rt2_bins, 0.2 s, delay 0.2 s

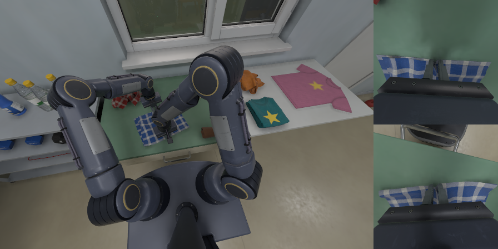R 353 45 774, 5 2 -100, -29 96 0, 11. L 548 106 774, -5 -2 -100, 30 -96 0, 11. Base. Head -10 60. Camera 38 -11 1432, 49 -9 -87, -18 -98 0

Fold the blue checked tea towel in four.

0 128 128 128 128 128 128 241 128 128 128 128 127 128 242 128 128 128 128 128
